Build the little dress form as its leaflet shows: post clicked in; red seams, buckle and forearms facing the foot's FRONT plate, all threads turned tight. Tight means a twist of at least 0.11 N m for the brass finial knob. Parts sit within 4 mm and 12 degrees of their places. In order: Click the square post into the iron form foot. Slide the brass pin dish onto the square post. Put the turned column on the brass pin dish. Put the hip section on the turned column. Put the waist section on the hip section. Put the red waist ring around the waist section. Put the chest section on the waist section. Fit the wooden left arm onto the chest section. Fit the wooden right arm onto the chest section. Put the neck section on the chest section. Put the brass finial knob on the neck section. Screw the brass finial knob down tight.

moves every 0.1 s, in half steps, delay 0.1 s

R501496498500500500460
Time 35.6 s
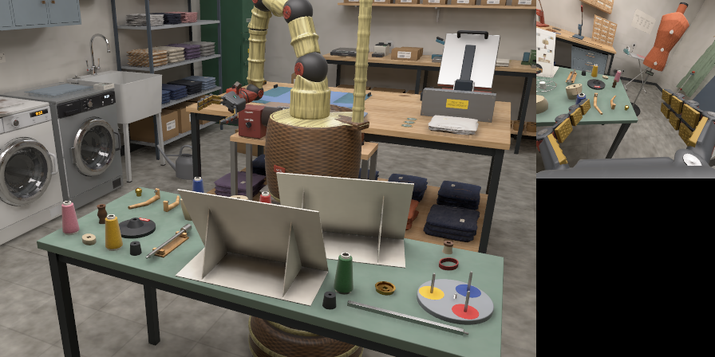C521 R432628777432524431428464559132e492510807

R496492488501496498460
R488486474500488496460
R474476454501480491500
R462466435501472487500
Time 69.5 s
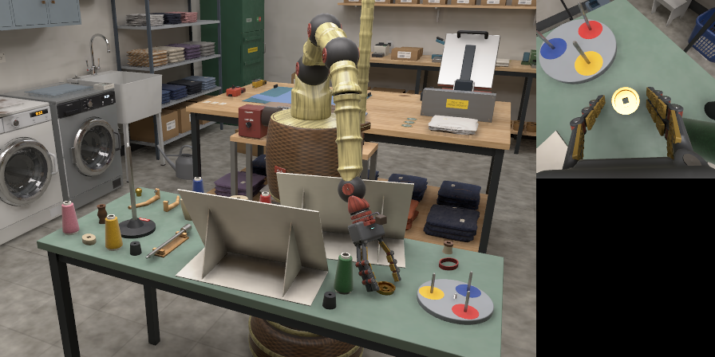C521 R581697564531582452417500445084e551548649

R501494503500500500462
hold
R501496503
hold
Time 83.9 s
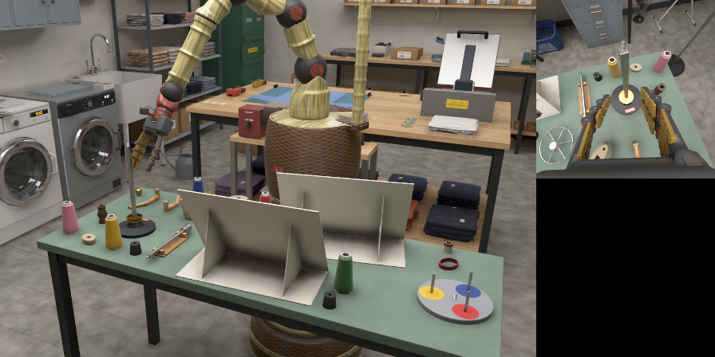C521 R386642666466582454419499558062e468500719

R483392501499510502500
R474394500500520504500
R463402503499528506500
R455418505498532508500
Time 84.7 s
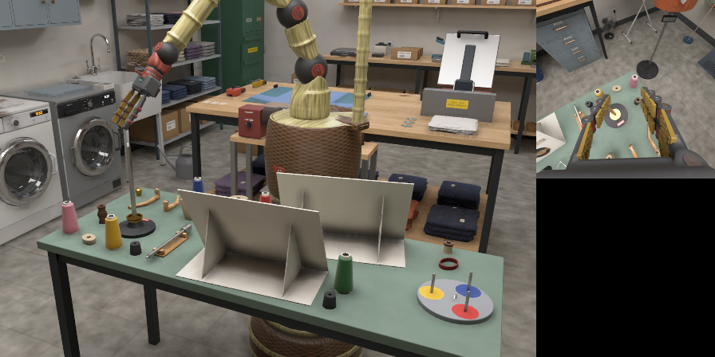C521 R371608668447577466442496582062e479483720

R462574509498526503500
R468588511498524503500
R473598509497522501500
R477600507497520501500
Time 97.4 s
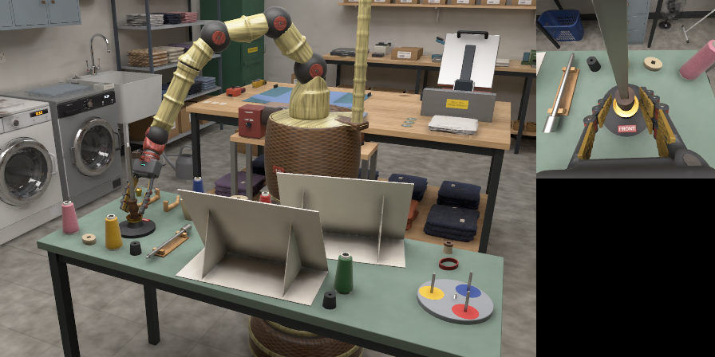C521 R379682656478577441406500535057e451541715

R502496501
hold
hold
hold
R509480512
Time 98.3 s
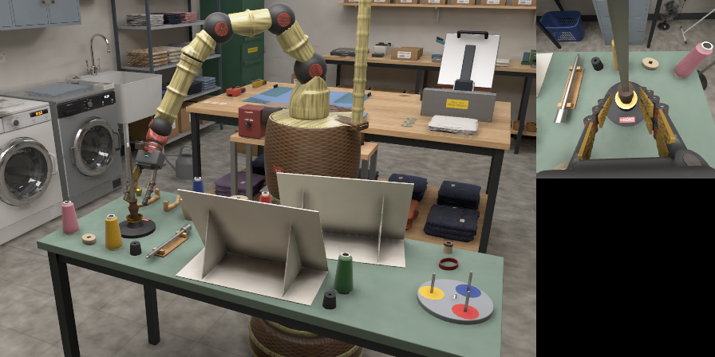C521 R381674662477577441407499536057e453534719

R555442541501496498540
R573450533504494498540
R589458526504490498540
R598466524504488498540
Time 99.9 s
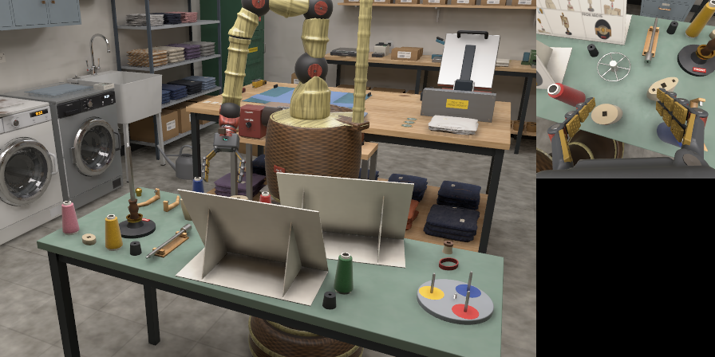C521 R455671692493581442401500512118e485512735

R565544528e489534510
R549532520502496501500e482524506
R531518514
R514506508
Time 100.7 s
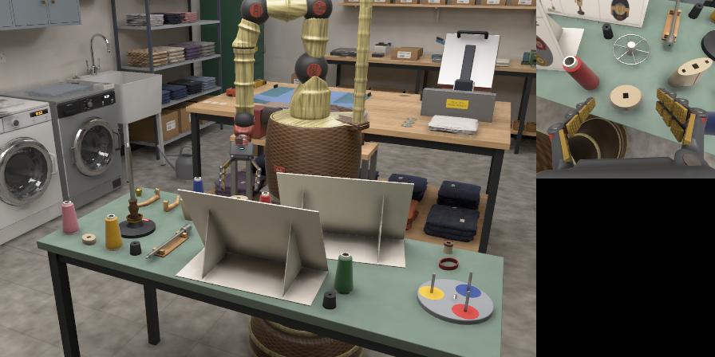C521 R468680697495582443400499508118e484520738

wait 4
R501498503
hold
hold
hold
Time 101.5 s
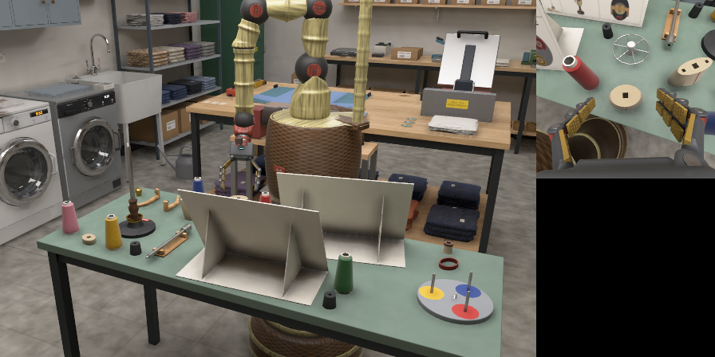C521 R468680698495582443400500508118e484520738

R502510497
R501524491500498500500e477526488
R502534489e462536486
R499538490
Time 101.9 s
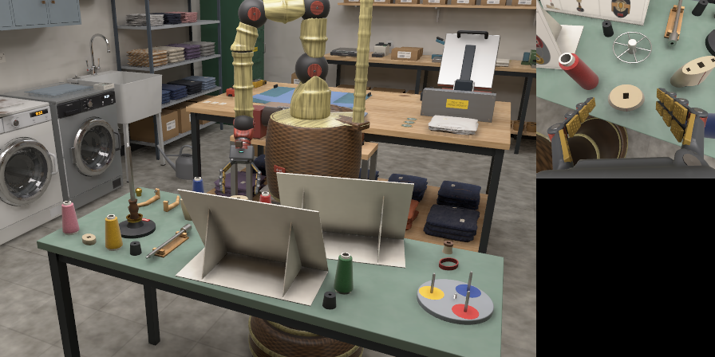C521 R468684696496582443400500507118e481523737

R499540490500500500500e466544486
R499538490
R502534492500500500500
R503526495
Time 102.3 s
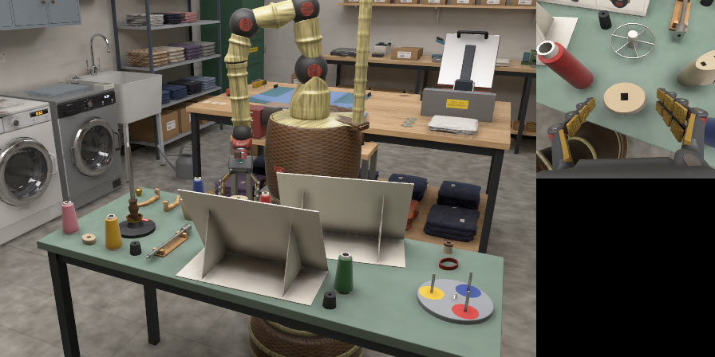C521 R468694694497582443400501507118e474532734

R502512497
hold
R502496501
R502498501500500500462
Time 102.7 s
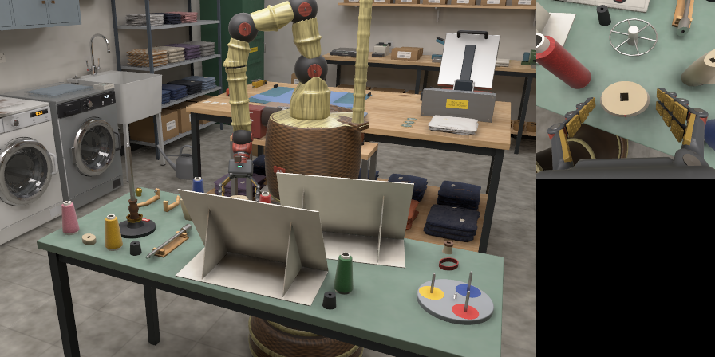C521 R468696693497582443400500507118e473535733

hold
hold
hold
hold
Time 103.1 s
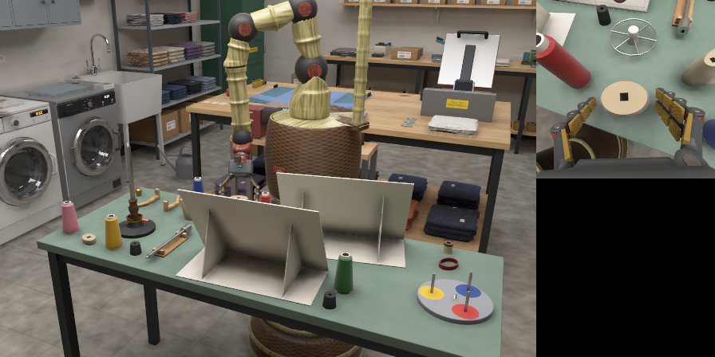C521 R468697693497582443400501507111e473536733

hold
hold
hold
hold
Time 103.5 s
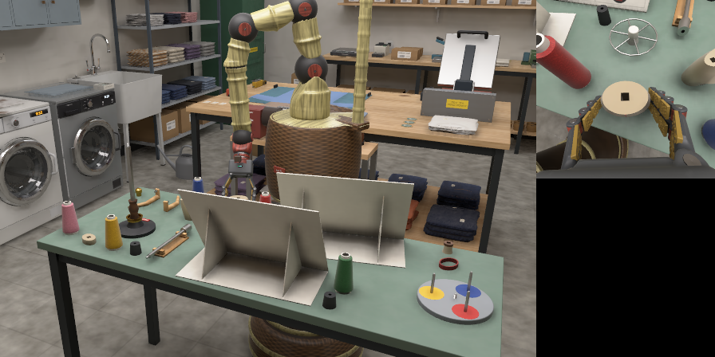C521 R468696693497582443400501507090e473536733

hold
hold
hold
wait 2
R502476501
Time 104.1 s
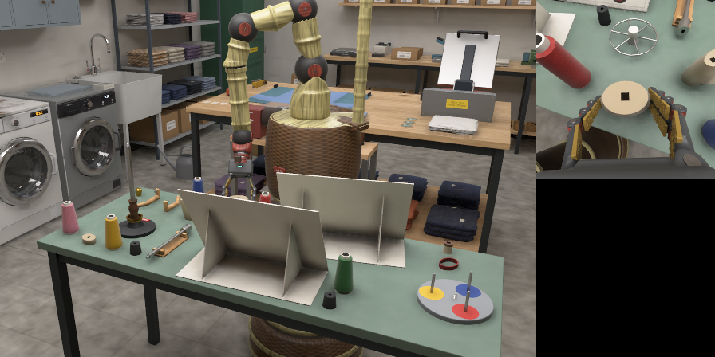C521 R468696693497582443400501507090e473536733

R502452501
R502430501
R503418499
R491406492
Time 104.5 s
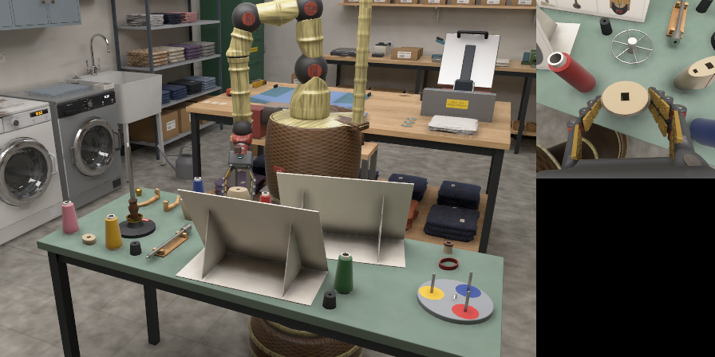C521 R468685693496582443400500507090e477527734

R475400483
R460402473498500496500
R450408467496502495500
R444412466495502497500
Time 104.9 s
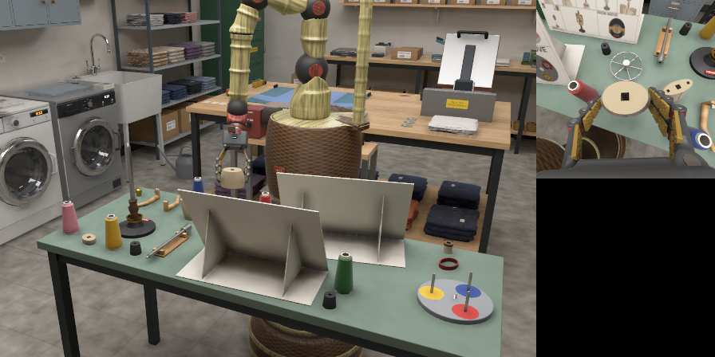C521 R461665689496582443400501508090e484507733

R440414464495504497500
R439416462
R438418464497504498500
R436420463498504496500
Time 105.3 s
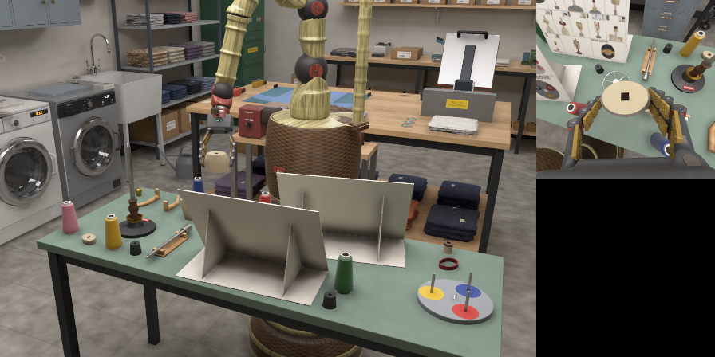C521 R448646681496581441401503511090e487494731

R432422461499504497500
R429424459500504500500
R429428459500506500500
R426434460500506500500
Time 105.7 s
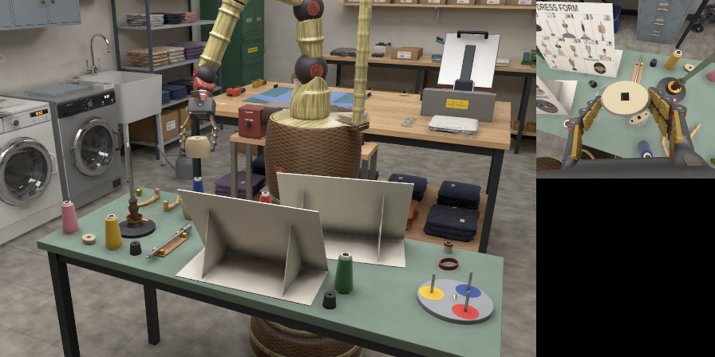C521 R432630672495581442401504514090e488485729

R420436458500508500500
R418442457500508500500
R417446456501510503500
R412454456501512503500
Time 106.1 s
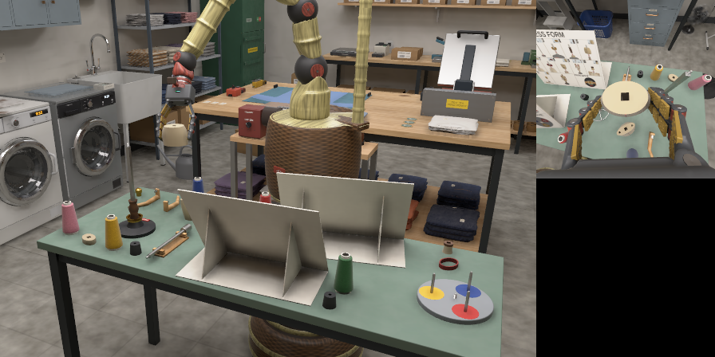C521 R414618662492582443402505520090e486482726

R410460455502512504500
R411470457501512505500
R415476460500514507500
R428482465500512504500
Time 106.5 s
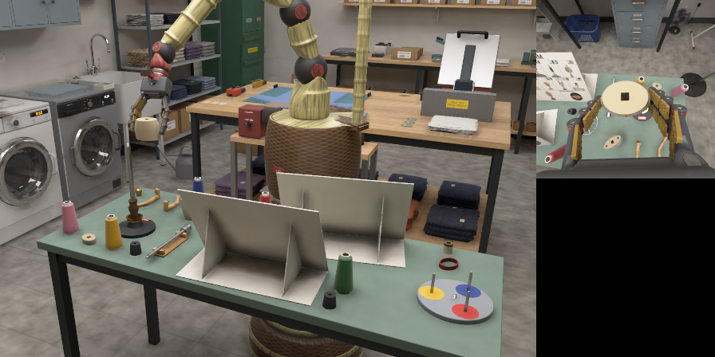C521 R394611653486582445404503529090e480484721

R444486473500510504500
R465498484500508504500
R484506492
R495512497
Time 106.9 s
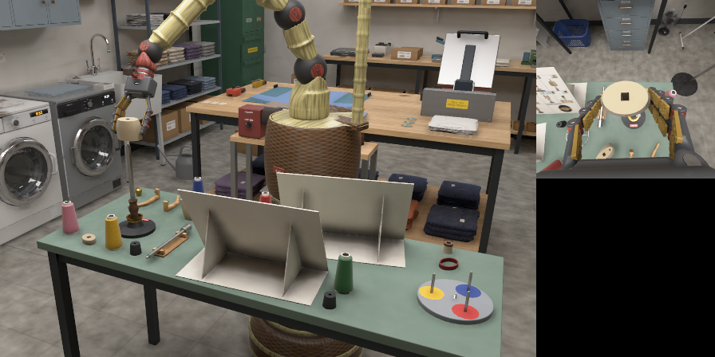C521 R383610647481582446406501535090e474488717

R500514500
R504508500
hold
hold
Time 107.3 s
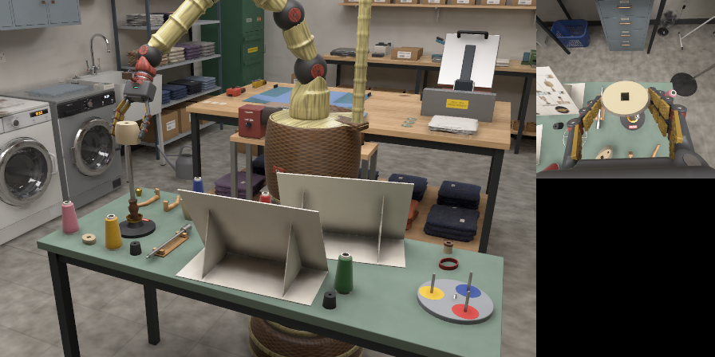C521 R382612647480582446406500535090e472490716

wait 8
R504496500
hold
hold
hold
R497498517
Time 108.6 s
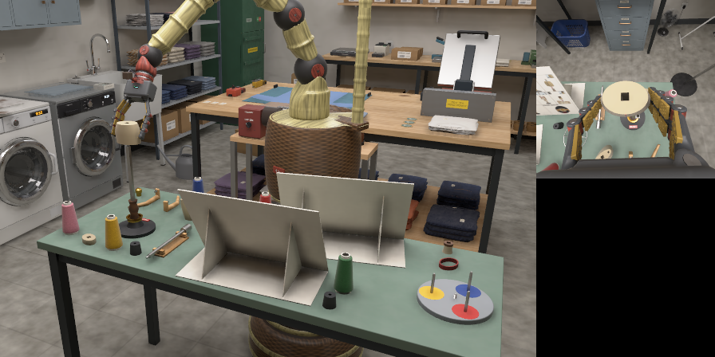C521 R382612647480582446406500535090e473490716

R490500531
R490500536
R490500531499500502500
R494498522
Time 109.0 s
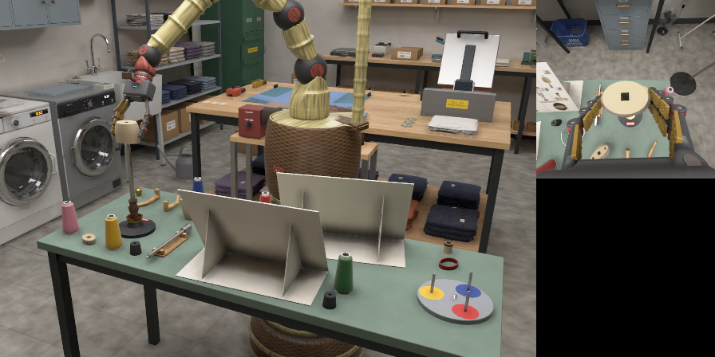C521 R380613653480582446406500535090e471490719

R498500515
R501504505
R503512502
R503514499
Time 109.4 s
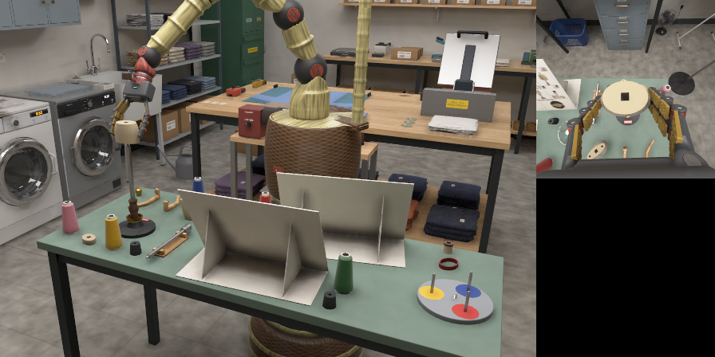C521 R379615655480582446406500535090e470491720

R503514499
R504510500
R504506500
R503504502
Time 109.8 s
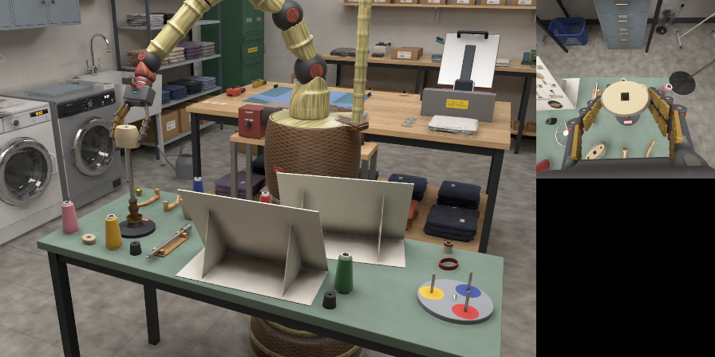C521 R379618655480582446406500535090e469493720

R503504502
R503502499
R503502499
hold
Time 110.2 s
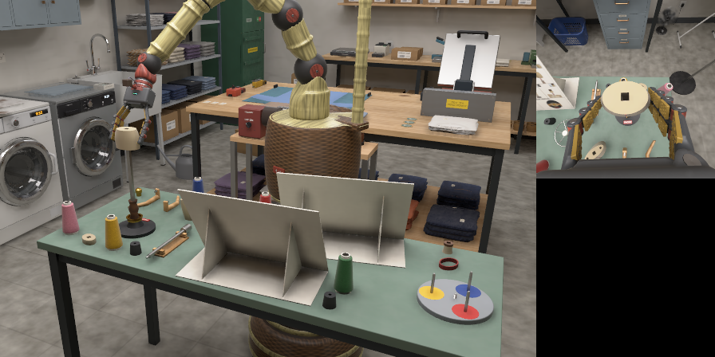C521 R379620655480582446406500535090e468494719

hold
hold
R504514500
R504536500
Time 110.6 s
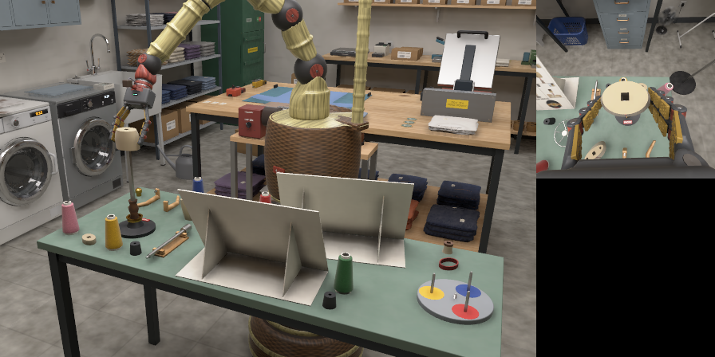C521 R379620655479582446406500535090e468494719

R503556499
R503564499
R504568500
R504566500
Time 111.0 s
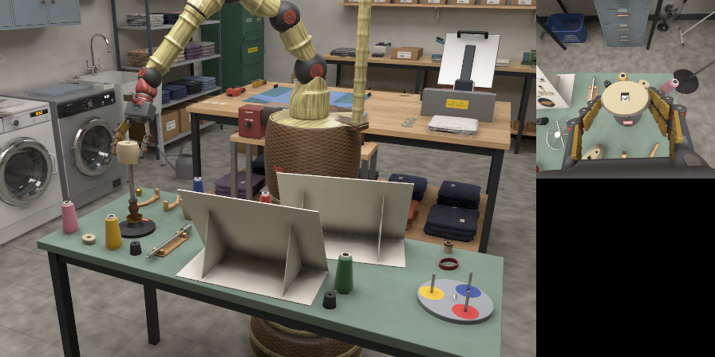C521 R378634655480582446406500535090e463500717

R504568500
R502566501
R504566500
R503564499
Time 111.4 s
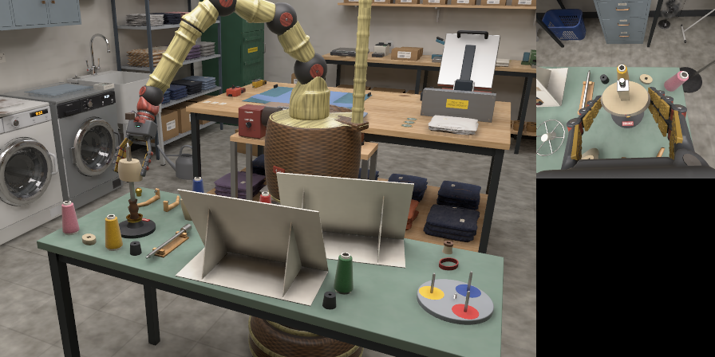C521 R379650655480582446406500535090e457510715

R503564499
R504560500
R503542499
R503524499
